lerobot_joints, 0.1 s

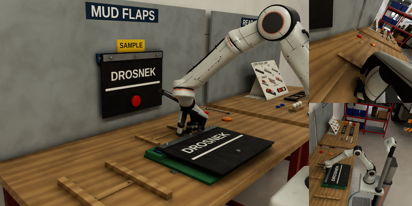R joints -3 31 101 -70 57 114, 698 -99 12, 22 0 -97, 9 -100 2, 11, tips 24 44 155, 25 90 157, 9 62 105, -14 57 94, -30 55 85. Torso joints 508. Base. Camera -71 893 460, 68 -70 -23, -72 -70 1
{"j1.pos": -3.4, "j2.pos": 30.7, "j3.pos": 100.9, "j4.pos": -69.7, "j5.pos": 57.4, "j6.pos": 114.4, "grip.pos": 8, "thumb_x.pos": 24.0, "thumb_y.pos": 43.5, "thumb_z.pos": 154.6, "index_x.pos": 24.5, "index_y.pos": 89.8, "index_z.pos": 157.0, "middle_x.pos": 9.1, "middle_y.pos": 61.9, "middle_z.pos": 105.3, "ring_x.pos": -14.1, "ring_y.pos": 57.3, "ring_z.pos": 93.8, "little_x.pos": -30.2, "little_y.pos": 55.1, "little_z.pos": 84.9, "t1.pos": 507.8, "forward.pos": 0.0, "left.pos": 0.0, "turn_left.pos": 0.0}

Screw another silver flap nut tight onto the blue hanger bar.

{"j1.pos": -3.2, "j2.pos": 31.4, "j3.pos": 100.0, "j4.pos": -69.5, "j5.pos": 57.3, "j6.pos": 114.7, "grip.pos": 8, "thumb_x.pos": 24.0, "thumb_y.pos": 43.6, "thumb_z.pos": 154.6, "index_x.pos": 24.2, "index_y.pos": 89.3, "index_z.pos": 156.9, "middle_x.pos": 8.8, "middle_y.pos": 62.3, "middle_z.pos": 105.1, "ring_x.pos": -14.2, "ring_y.pos": 57.4, "ring_z.pos": 93.4, "little_x.pos": -30.5, "little_y.pos": 55.9, "little_z.pos": 84.1, "t1.pos": 507.8, "forward.pos": 0.0, "left.pos": 0.0, "turn_left.pos": 0.0}
